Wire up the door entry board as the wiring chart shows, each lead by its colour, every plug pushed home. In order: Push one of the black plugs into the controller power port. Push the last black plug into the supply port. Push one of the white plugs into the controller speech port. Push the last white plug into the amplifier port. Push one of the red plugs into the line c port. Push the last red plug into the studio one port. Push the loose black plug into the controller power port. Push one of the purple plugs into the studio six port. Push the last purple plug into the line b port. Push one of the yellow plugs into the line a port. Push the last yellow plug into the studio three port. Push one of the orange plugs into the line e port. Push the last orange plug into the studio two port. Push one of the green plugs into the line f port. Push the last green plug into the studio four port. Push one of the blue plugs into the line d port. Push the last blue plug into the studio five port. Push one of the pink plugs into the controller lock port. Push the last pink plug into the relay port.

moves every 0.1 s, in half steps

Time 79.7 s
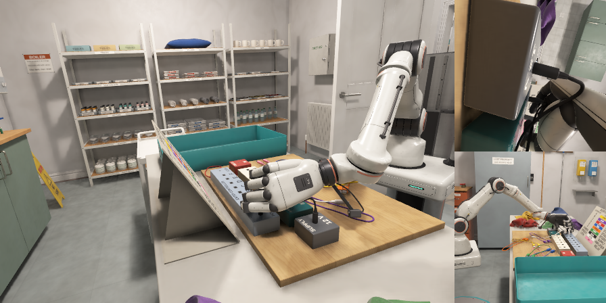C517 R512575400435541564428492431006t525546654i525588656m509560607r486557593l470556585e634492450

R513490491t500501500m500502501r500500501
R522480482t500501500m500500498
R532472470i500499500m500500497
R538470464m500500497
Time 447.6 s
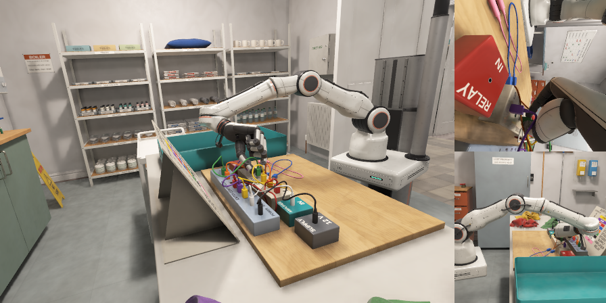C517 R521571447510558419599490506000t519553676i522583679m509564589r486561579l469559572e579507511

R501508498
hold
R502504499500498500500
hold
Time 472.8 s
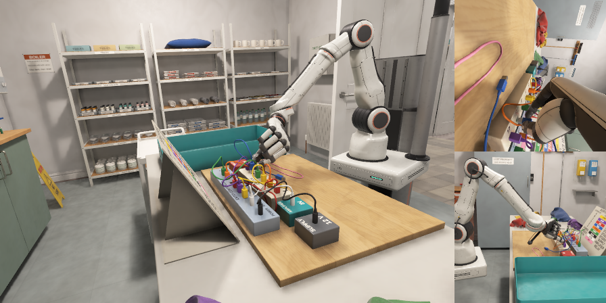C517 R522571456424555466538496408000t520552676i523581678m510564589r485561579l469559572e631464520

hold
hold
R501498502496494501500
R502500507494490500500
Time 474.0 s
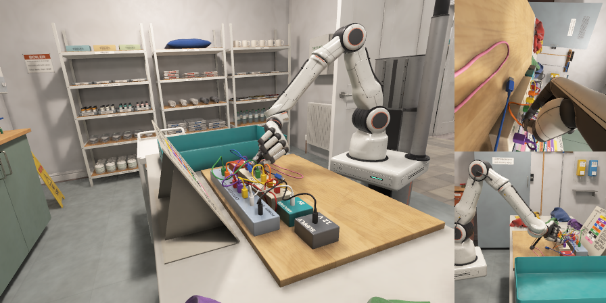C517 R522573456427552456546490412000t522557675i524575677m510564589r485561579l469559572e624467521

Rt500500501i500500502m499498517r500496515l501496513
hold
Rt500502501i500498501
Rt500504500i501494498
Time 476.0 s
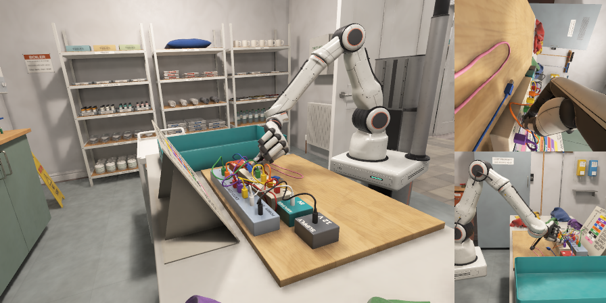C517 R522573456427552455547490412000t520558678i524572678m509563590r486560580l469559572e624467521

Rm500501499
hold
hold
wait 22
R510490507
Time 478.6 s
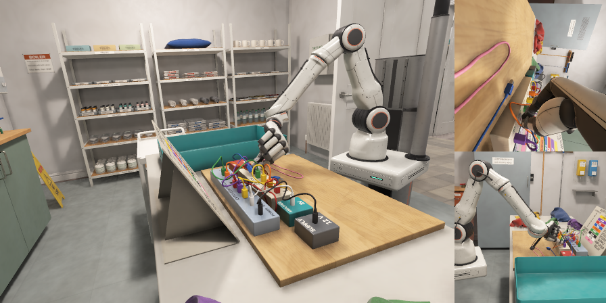C517 R522573456427552455547490412000t523558678i530572678m509564589r485561579l469559572e624467521

R519478512t500519493i497483493m500499502r500500501l501499502
R528466517t499505497i496495497m500499508r500499502l501499504
R530462518t499492499i494510500m500498512r500498507l501499507
R526468516t500491499i497515501m500500509r500497512l501498507
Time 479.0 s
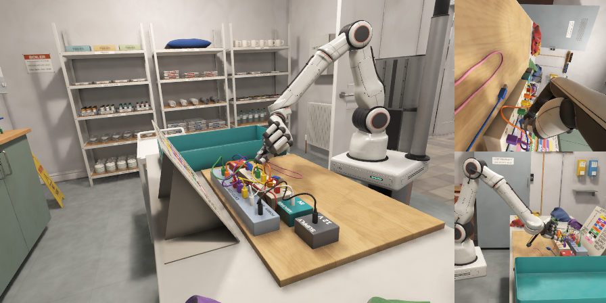C517 R526568459427552455547490412000t521555678i525571678m509563595r486560582l469558575e632464523

R519480512m500500508
R510490507t500495500i499507500m500499504r500499506l500499502
Rm499500503l500500502
Rl500500502
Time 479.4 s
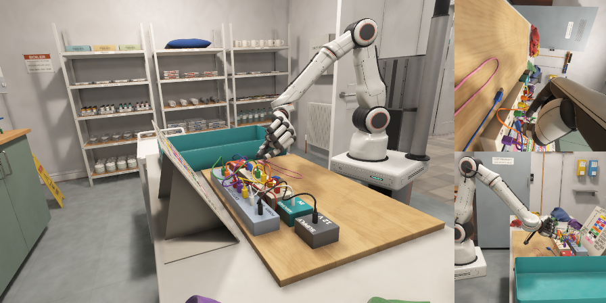C517 R530564461427552455547490412005t521547677i522585678m509562605r486557593l469556581e636463523

Rm500500501l500500502
R500498500501502498500
R499490498498506493500l501499501
R497484497496512486500l501499501
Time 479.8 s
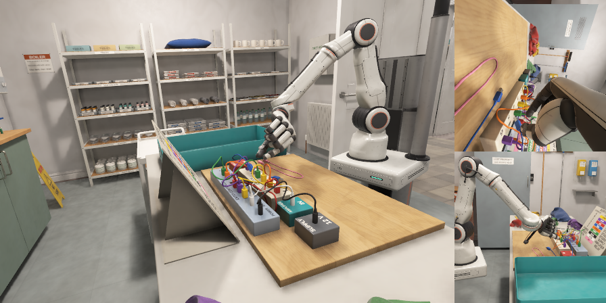C517 R529564461428554456545489411006t521547677i522586678m509562606r486557594l469556583e637463523

R497478497494520479500l501499501
R495472496491526474500
R495466494488530471500
R494466494485532468500
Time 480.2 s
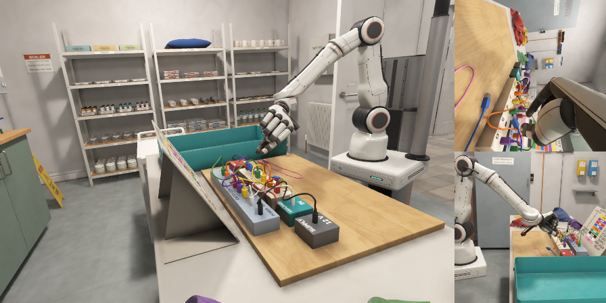C517 R528559461431563465528478407006t521547677i522586678m509562606r486557594l470555584e644462523

R495470494483534466500
R493474496483536466500
R495478496483536466500
R495482496483536468500
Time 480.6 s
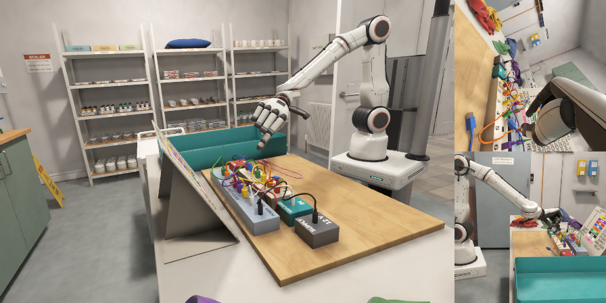C517 R527554460444578474489462408006t521547677i522586678m509562606r486557594l470555584e650461524

R495488496483536468500
R495492496481538467500
R492500498482536471500
R492506498483534474500
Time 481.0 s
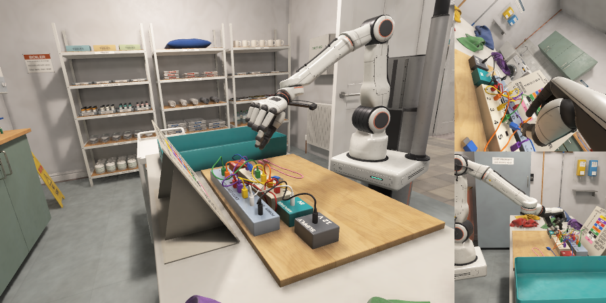C517 R526553459458587476455456422006t521547677i522586678m509562606r486557594l470555584e652461524

R494518498487528479500
R495526496490520486500
R497532497494514492500
R496532499497508497500
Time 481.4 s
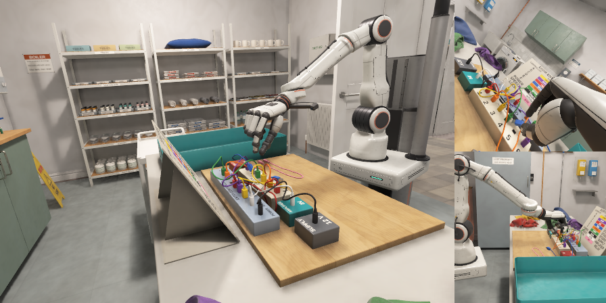C517 R525559458465590475437458435006t521547677i522586678m509562606r486557594l470555584e650461523

R498526499
R498518501500500500500
R499508502500500500500
hold
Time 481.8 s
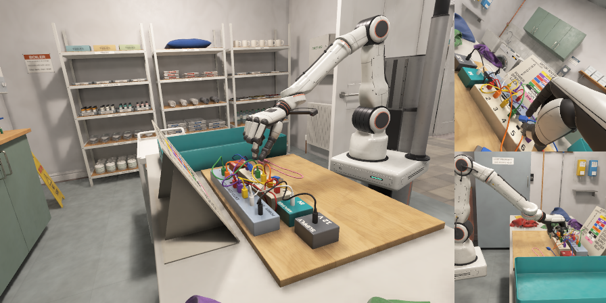C517 R525563458466590475436458436006t521547677i522586678m509562606r486557594l470555584e647461522

R502500501
hold
hold
R493502496500502500500t500498500i499502500
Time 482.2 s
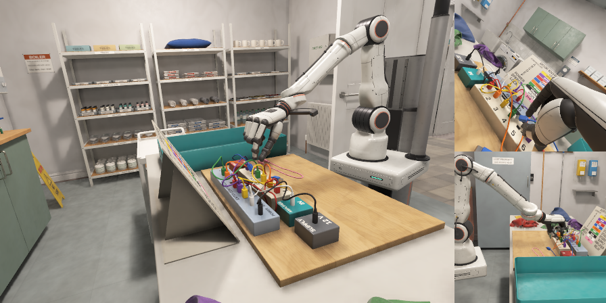C517 R525563458465590475436458436006t521547677i522586678m509562606r486557594l470555584e647461522

R482506490
R475512486500502500500t500499500
R475514486500504500500i500501500
R481516488
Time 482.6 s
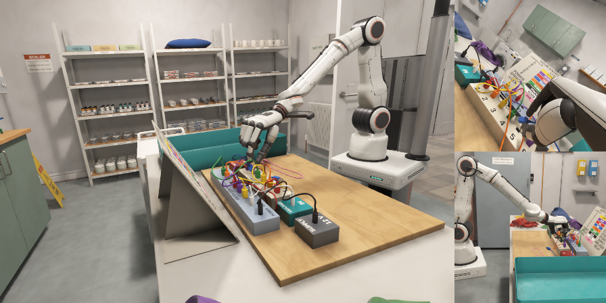C517 R520566455466591476434458438008t521545677i522587678m509562606r486557594l470555584e641462520

R488516492499502502500
R493514496
R497508497
hold
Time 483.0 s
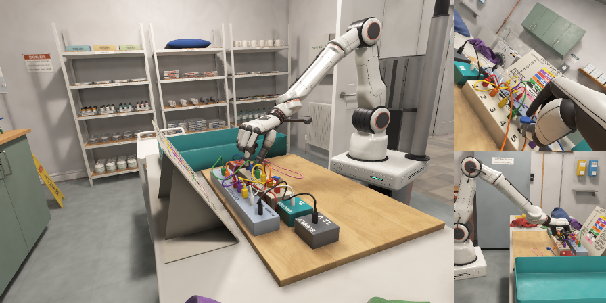C517 R518570454465591476434458438008t521545677i522587678m509562606r486557594l470555584e637463519

hold
R501498502
hold
hold
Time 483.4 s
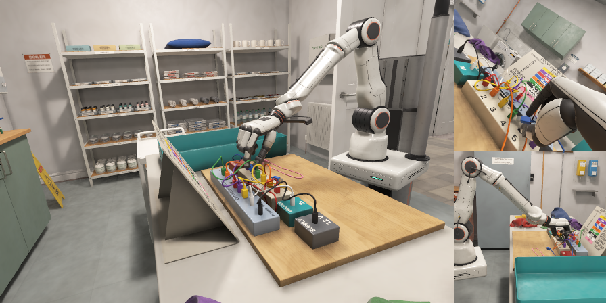C517 R518570454465590476434458438008t521545677i522587678m509562606r486557594l470555584e637463519

R499500502
R498500501t500503500i500497500
Rt500506500i500495500
Ri500494500
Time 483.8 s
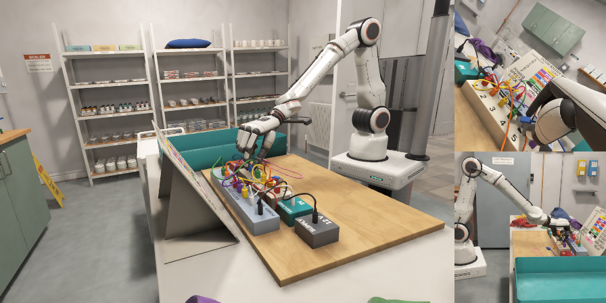C517 R517570454465590476434458438004t521548677i522585678m509562606r486557594l470555584e637463518

Rt500505500i501494500
Rt501503499i501496499
Rt501510497i502489496m500500497r500501497l500501498
Rt502517494i503483493m500499495r500500496l501501496
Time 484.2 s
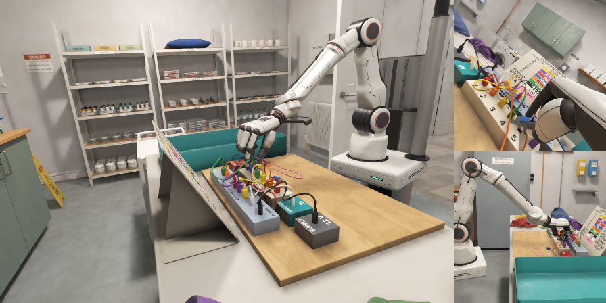C517 R517570454465590476434458438000t522550677i523581678m509562605r486557593l470556584e637463518

Rt502519493i503481493r500500496
Rm500500495r500500496l501501496
Rm500500495r500500496l501501497
R501498502t501518494m500500496r500501496l501501497
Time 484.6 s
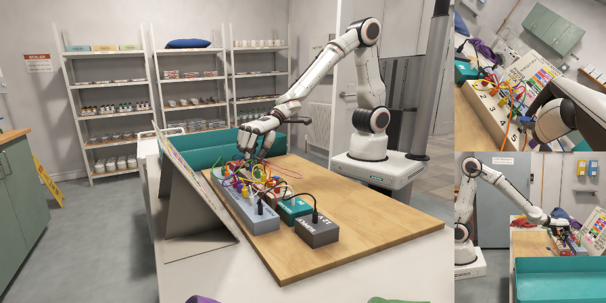C517 R517570454465590476434458438000t522552676i523581678m509562598r486557587l470557578e637463518

R501490502m500500496r500501496l500501497
R502480501m500500496r500501496l500501497
R502472501m500500496r500501496l500501497
R502474501m500500496l500501497
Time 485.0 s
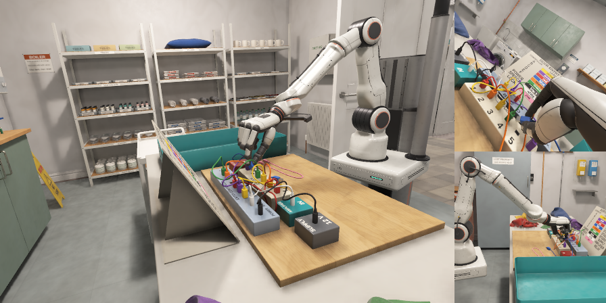C517 R517566454465590476434457438000t522552676i523581678m509562593r486558582l470558574e639463519

R499484502m500501496r499502498
hold
R502498501m500502498r499502498
hold
hold
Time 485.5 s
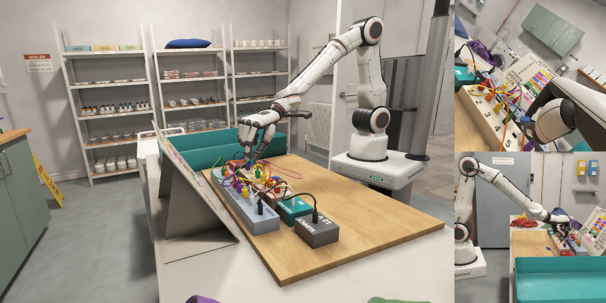C517 R517564454465590476434458438000t522552676i523581678m509564589r485560580l469559572e640462520

hold
R500488500501498502500
R497476497503494505500
R494468492507488511500
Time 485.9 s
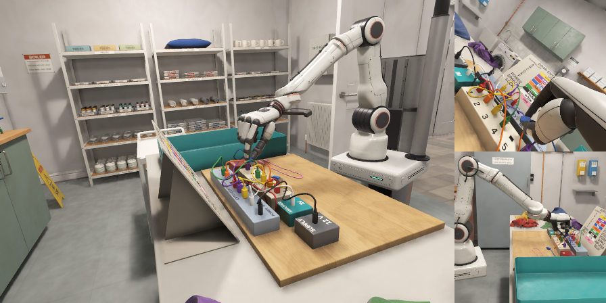C517 R517561453463590476437457435000t522552676i523581678m509564589r485560580l469559572e641462520

R491468489510482516500
R486468483514474521500
R483472480519470527500
R482478478522466532500
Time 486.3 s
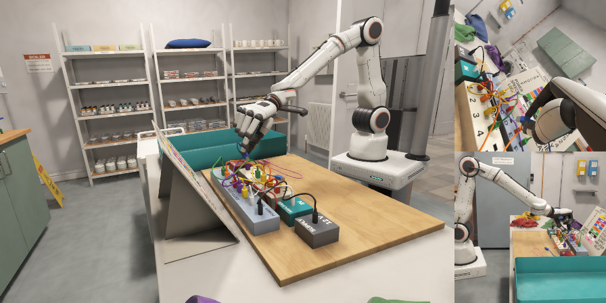C517 R513554449451585479460457419000t522552676i523581678m509564589r485560580l469559572e639463519

R480484477521462534500
R477492478521462534500
R477498478521464534500
R480506477522464536500
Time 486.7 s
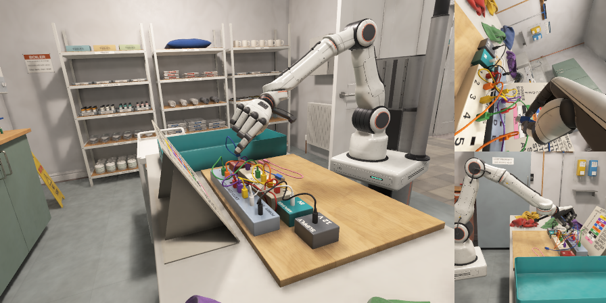C517 R507553444436574477496468405000t522552676i523581678m509564589r485560580l469559572e633464518

R479512479521464534500
R481520481518466531500
R482526484516470528500
R487532488513478521500
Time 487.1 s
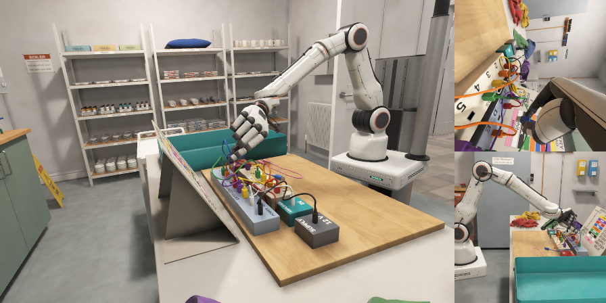C517 R502557439427562471525484404000t522552676i523581678m509564589r485560580l469559572e624468515

R492536491508484515500
R497538497503490509500
R498532499501496504500
R502524501
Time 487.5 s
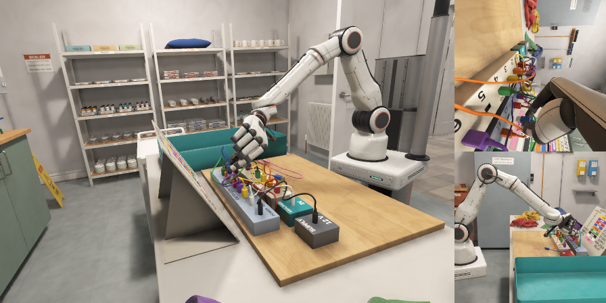C517 R500565438425558468532489406000t521552676i523581678m509564589r485560580l469559572e618470513

R501516502
R501508502
hold
hold
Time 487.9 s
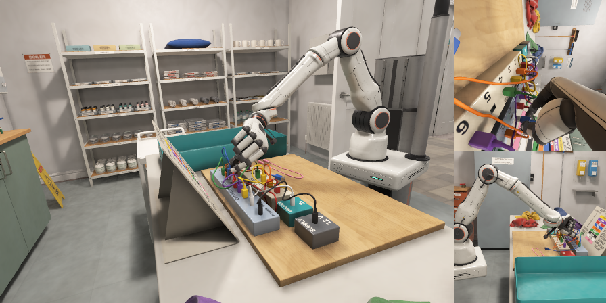C517 R501567438425558468532489406000t521552676i523581678m509564589r485560580l469559572e617471513

R504502501501500496500
R503508503502500494500
R503510503502500492500
R503508503502500492500
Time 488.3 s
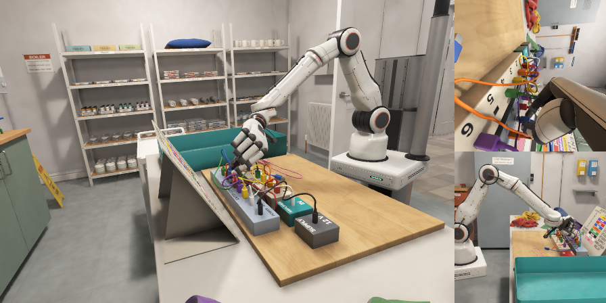C517 R501569438428562469531489406000t521552676i523581678m509564589r485560580l469559572e616471513

hold
R502500501
R502500501
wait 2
R501498502498500501500
